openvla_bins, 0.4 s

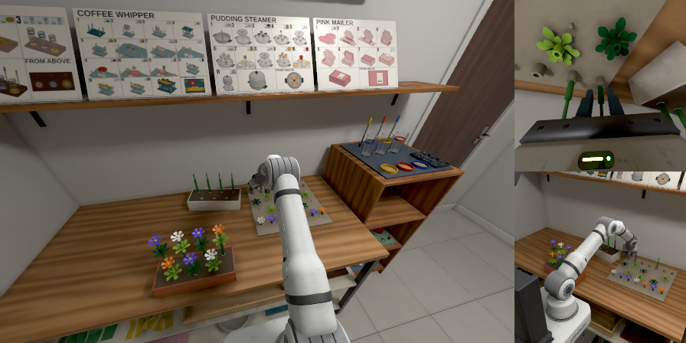R -22 106 1086, -28 49 83, -81 33 -47, 26. Base. Camera 765, 0 -83 -56

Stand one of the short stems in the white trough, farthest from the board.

121 125 138 128 128 128 59 128 128 128
